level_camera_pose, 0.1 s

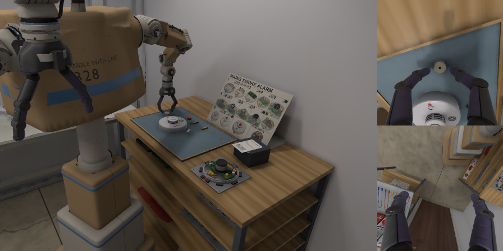R -241 243 490, 0 100 0, 55 0 83, 126, tips 0 -74 146, 0 74 147. L -95 668 1513, 0 100 0, 92 0 38, 40, tips 0 28 146, 0 -28 147. Base. Camera 707, 2 45 89, 100 -5 0
R440561373500600500555500583126t500500500i500500500 L476667628500600500592500538040t500500500i500500500 B500500500

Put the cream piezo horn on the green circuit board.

L476670628500600500592500538030t500494500i500506500
